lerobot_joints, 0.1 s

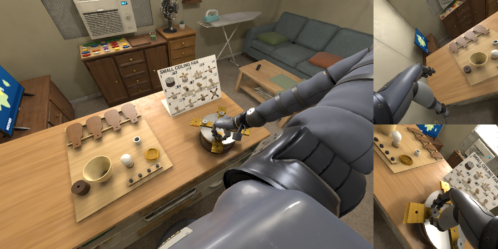R joints 13 108 -69 126 -17 -13 104, 313 -424 140, 0 1 -100, 98 20 0, 19, tips 15 28 124, 24 62 125, 6 63 125, -10 43 56, -22 42 51. L joints 65 93 -36 138 86 -82 46, 379 331 432, 0 0 -100, -100 0 0, 96, tips 15 12 123, 21 -106 124, 4 -106 125, -13 -107 122, -28 -104 102. Torso joints 864. Base. Head -40 50. Camera 108 -49 713, 49 -41 -77, -64 -77 0
{"right_j1.pos": 13.1, "right_j2.pos": 107.9, "right_j3.pos": -68.8, "right_j4.pos": 126.0, "right_j5.pos": -16.7, "right_j6.pos": -12.7, "right_j7.pos": 103.7, "right_grip.pos": 20, "right_thumb_x.pos": 14.7, "right_thumb_y.pos": 28.4, "right_thumb_z.pos": 123.7, "right_index_x.pos": 23.9, "right_index_y.pos": 61.5, "right_index_z.pos": 124.8, "right_middle_x.pos": 5.6, "right_middle_y.pos": 63.1, "right_middle_z.pos": 124.7, "right_ring_x.pos": -10.0, "right_ring_y.pos": 42.9, "right_ring_z.pos": 56.0, "right_little_x.pos": -22.0, "right_little_y.pos": 42.0, "right_little_z.pos": 50.6, "left_j1.pos": 64.8, "left_j2.pos": 93.5, "left_j3.pos": -35.8, "left_j4.pos": 138.0, "left_j5.pos": 86.2, "left_j6.pos": -82.5, "left_j7.pos": 46.4, "left_grip.pos": 100, "left_thumb_x.pos": 15.0, "left_thumb_y.pos": 12.0, "left_thumb_z.pos": 123.1, "left_index_x.pos": 21.1, "left_index_y.pos": -105.7, "left_index_z.pos": 124.2, "left_middle_x.pos": 4.0, "left_middle_y.pos": -106.2, "left_middle_z.pos": 125.3, "left_ring_x.pos": -12.5, "left_ring_y.pos": -106.9, "left_ring_z.pos": 121.5, "left_little_x.pos": -28.1, "left_little_y.pos": -104.4, "left_little_z.pos": 102.2, "t1.pos": 864.2, "forward.pos": 0.0, "left.pos": 0.0, "turn_left.pos": 0.0, "pan.pos": -39.8, "tilt.pos": 50.4}

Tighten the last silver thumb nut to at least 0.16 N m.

{"right_j1.pos": 9.3, "right_j2.pos": 104.5, "right_j3.pos": -65.0, "right_j4.pos": 133.2, "right_j5.pos": -2.5, "right_j6.pos": -39.6, "right_j7.pos": 111.6, "right_grip.pos": 5, "right_thumb_x.pos": 17.5, "right_thumb_y.pos": 46.6, "right_thumb_z.pos": 117.9, "right_index_x.pos": 22.6, "right_index_y.pos": 54.4, "right_index_z.pos": 122.7, "right_middle_x.pos": 5.4, "right_middle_y.pos": 54.9, "right_middle_z.pos": 121.4, "right_ring_x.pos": -10.1, "right_ring_y.pos": 43.1, "right_ring_z.pos": 55.8, "right_little_x.pos": -21.6, "right_little_y.pos": 42.1, "right_little_z.pos": 50.5, "left_j1.pos": 64.6, "left_j2.pos": 93.6, "left_j3.pos": -36.0, "left_j4.pos": 138.2, "left_j5.pos": 85.8, "left_j6.pos": -82.1, "left_j7.pos": 46.6, "left_grip.pos": 100, "left_thumb_x.pos": 15.0, "left_thumb_y.pos": 12.0, "left_thumb_z.pos": 123.1, "left_index_x.pos": 21.1, "left_index_y.pos": -105.6, "left_index_z.pos": 124.2, "left_middle_x.pos": 4.0, "left_middle_y.pos": -106.2, "left_middle_z.pos": 125.3, "left_ring_x.pos": -12.6, "left_ring_y.pos": -106.9, "left_ring_z.pos": 121.5, "left_little_x.pos": -28.2, "left_little_y.pos": -104.4, "left_little_z.pos": 102.2, "t1.pos": 866.2, "forward.pos": 0.0, "left.pos": 0.0, "turn_left.pos": 0.0, "pan.pos": -39.8, "tilt.pos": 50.4}
